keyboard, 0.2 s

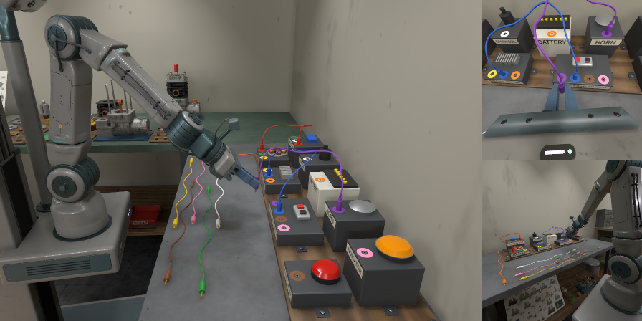R 33 375 788, 73 66 14, 18 0 -98, 10. Camera 495, 0 37 93, 100 0 0

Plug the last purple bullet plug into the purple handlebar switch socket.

> d32 f12 w6 i1 q2 l4 x10
